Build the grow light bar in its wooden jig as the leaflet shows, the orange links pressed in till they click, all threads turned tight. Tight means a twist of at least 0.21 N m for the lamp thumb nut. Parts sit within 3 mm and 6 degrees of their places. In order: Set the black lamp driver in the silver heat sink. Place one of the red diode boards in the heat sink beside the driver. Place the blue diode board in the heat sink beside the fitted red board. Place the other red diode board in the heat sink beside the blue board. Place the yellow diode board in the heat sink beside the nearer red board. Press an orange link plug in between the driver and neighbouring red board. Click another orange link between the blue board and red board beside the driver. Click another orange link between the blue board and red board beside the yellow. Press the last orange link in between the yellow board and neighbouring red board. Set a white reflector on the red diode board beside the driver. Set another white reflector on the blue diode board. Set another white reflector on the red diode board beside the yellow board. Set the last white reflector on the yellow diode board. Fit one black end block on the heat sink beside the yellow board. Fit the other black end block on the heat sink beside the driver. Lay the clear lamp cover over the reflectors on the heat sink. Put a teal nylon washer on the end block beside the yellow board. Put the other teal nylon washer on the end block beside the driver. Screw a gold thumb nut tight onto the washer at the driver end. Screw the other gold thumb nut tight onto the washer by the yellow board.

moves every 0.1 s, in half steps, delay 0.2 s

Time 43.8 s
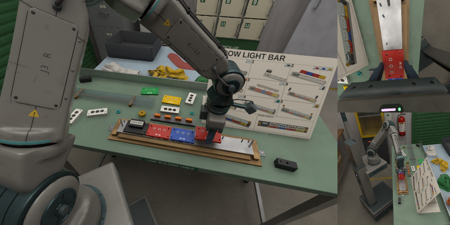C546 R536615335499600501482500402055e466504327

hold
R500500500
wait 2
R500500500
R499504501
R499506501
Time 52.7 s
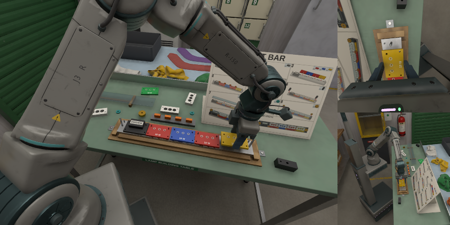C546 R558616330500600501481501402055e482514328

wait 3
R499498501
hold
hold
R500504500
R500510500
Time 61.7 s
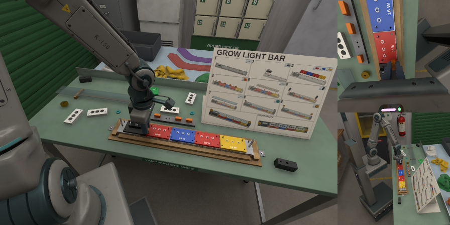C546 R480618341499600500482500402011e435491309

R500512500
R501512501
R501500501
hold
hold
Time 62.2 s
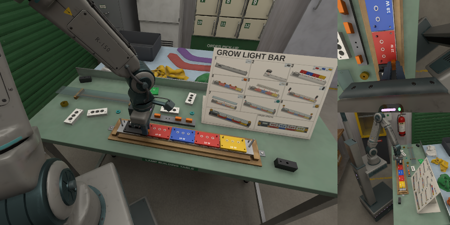C546 R480619341499600500482500402011e435491311

hold
hold
hold
R501500501500500500511
hold
hold
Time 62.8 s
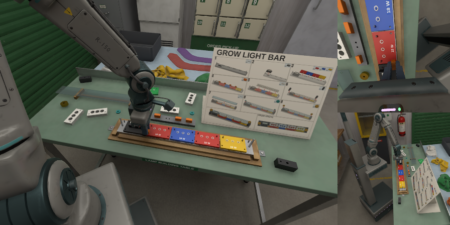C546 R480619341499600500482500402011e435491310

hold
hold
hold
R499490499
R499478499
R500470503
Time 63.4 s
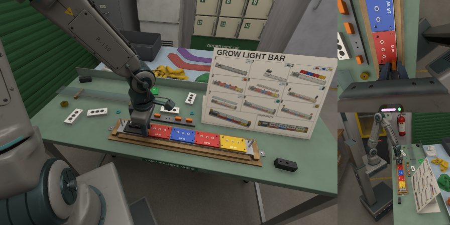C546 R480619341499600500482500402022e435492310

R504470510
R510478527
R517490548500500500506
R527500572
R531508588
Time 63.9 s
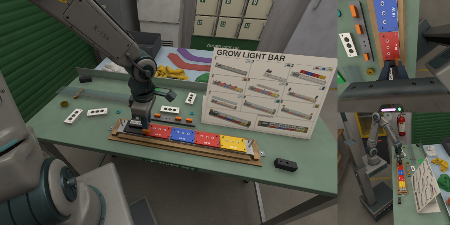C546 R481612345499600500482500402022e434490306

R529520584501500499500
R524530569
R515530544
R508524523
R504514507
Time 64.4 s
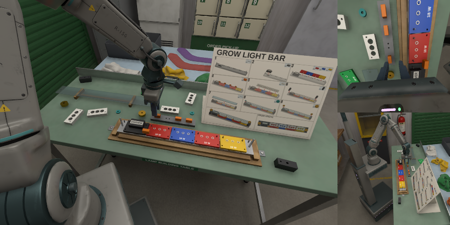C546 R488617365500600500482500402028e434499325

hold
hold
R500500500
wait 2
R500502500
R500504500
R499512501499498499500
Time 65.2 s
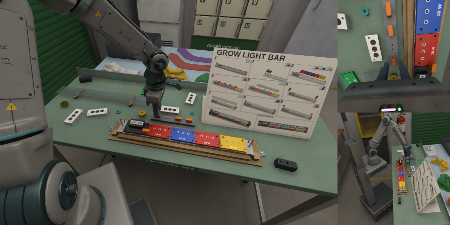C546 R489619367500600501482501402028e435502329

R499518501
R500520500
R503518500
R500514500
R499508501
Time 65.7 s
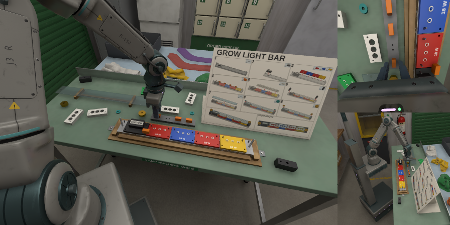C546 R489623367500600500482500402028e436504331

hold
hold
R500500500500500500472
hold
hold
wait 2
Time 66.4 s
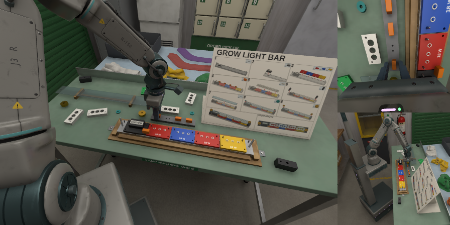C546 R489625367500600500482500402028e436505332

hold
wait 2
R501492499
R501478496
R504456487
R511442472
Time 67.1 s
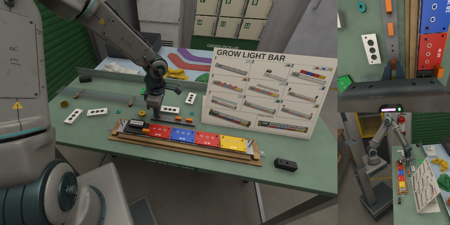C546 R489624367500600500482500402011e436505332

R524444445
R533458419
R538476405
R540492404500502500500
R533510419
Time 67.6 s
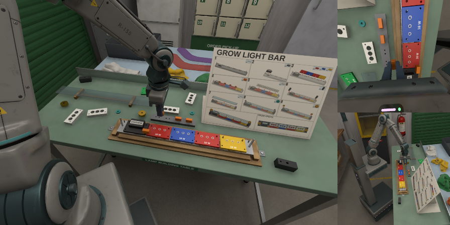C546 R494612356500600500483500402011e437496319

R526520441
R514524466
R507520484499500499500
R501514493
hold
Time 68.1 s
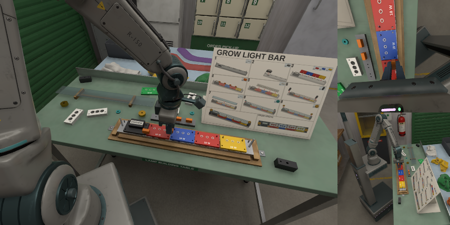C546 R502614337500600501482501402011e445493313

R500502500
hold
hold
hold
hold
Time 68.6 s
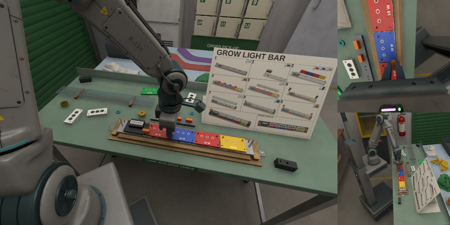C546 R502616336501600500482500402011e445493315

R500502503
R500504503
R500506503
R500508500
R500512500
R500514500
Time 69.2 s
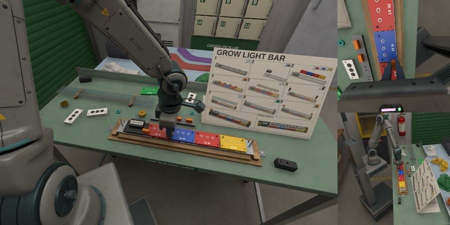C546 R502617337501600500482500402011e446494315

R500518500
R500500500
hold
hold
hold
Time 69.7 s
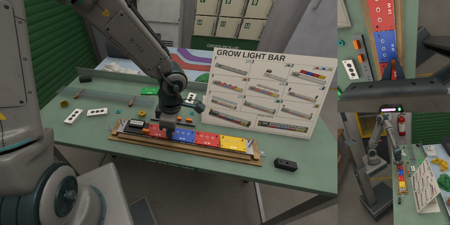C546 R502617337501600500482501402011e446494316

hold
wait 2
R501496499
hold
R500496497
R500500497
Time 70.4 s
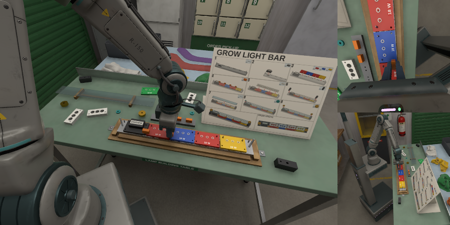C546 R502617337501600500482500402011e446494315

R500506497
R500512500
R500512500
R500512500
R500512500
